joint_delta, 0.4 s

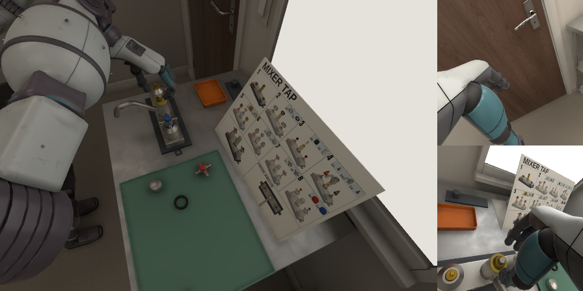R joints 146 37 -94 114 73 -105 110, 723 -104 166, 0 1 -100, 78 -62 0, 47, tips 21 24 153, 34 92 155, 9 92 155. L joints 91 67 -19 108 69 -97 24, 705 475 205, 0 0 -100, -100 0 0, 119, tips 22 14 152, 30 -130 154, 6 -130 154. Torso joints 277. Base. Camera 691 -611 618, 23 47 -85, 91 -41 2

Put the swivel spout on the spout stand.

R464495474514461524532501t500500500i500500500m500500500 L501500501500501499500500 T499 B500500500
